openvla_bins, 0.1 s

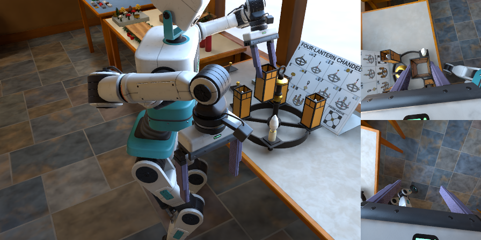R 68 144 745, 5 81 59, -84 35 -41, 128. L 337 -185 1259, 23 95 23, -90 30 -33, 57. Base. Camera 1701, -5 -81 -59

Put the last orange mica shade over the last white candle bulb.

128 128 128 128 128 128 255 129 129 128 128 128 127 95 128 128 128
